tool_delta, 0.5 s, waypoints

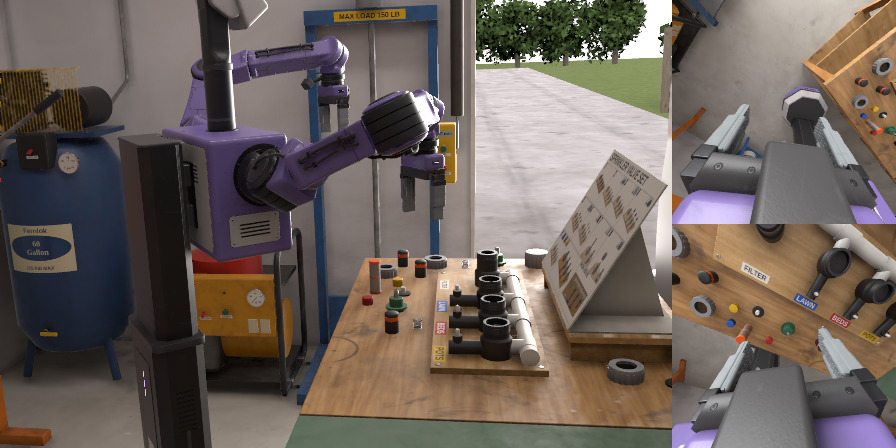R 172 348 1557, 0 100 0, 48 0 -88, 94. L -14 226 2095, 0 100 0, 47 0 -88, 94. Base. Camera 553, -1 23 97, 100 4 0

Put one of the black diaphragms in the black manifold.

R499501500500500501500 L501501499 B500500542
